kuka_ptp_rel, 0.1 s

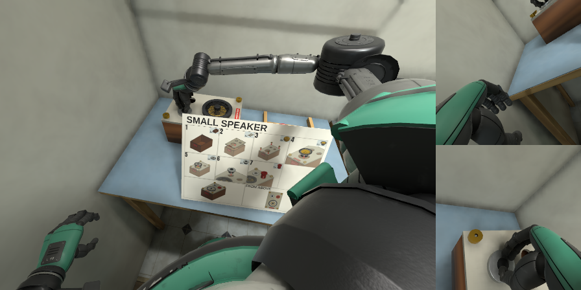R joints 90 57 -100 96 58 -49 48, 583 -251 156, 1 0 -100, 100 8 1, 17, tips 15 33 123, 23 65 124, 6 64 124, -10 42 58, -21 41 53. L joints -31 35 -8 128 14 -23 10, 369 168 40, 39 -15 -91, -84 35 -42, 46, tips 15 -17 124, 21 -77 125, 4 -77 125, -13 -77 121, -27 -79 109. Torso joints 300. Base. Head -35 48. Camera 93 -55 572, 49 -38 -78, -57 -82 3

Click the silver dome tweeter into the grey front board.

R: PTP_REL {A1 0.35, A2 0.39, A3 0.23, A4 0.63, A5 0.16, A6 -0.51, A7 -0.07}
R: GRIP(20.6)
R: SET_ring({ring_x 0.6, ring_y -1.1, ring_z 2.1})
R: SET_little({little_x -0.2, little_y -0.3, little_z 1.1})
L: PTP_REL {A1 -0.29, A2 0.00, A3 0.13, A4 0.15, A5 -0.06, A6 0.16, A7 0.00}
L: GRIP(45.8)
